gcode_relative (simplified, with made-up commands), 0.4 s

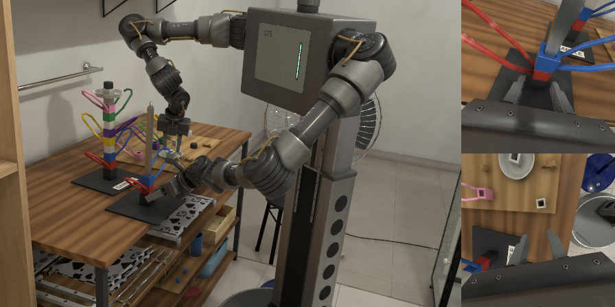R 255 -396 125, -7 -23 -97, -79 60 -9, 37. L 416 -207 51, 44 -69 -58, -84 -54 -1, 50. Base. Camera 1026 981 703, -57 -75 -35, -81 58 8

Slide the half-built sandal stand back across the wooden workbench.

T2 G91 G1 X12.2 Y-20.5 Z-15.6
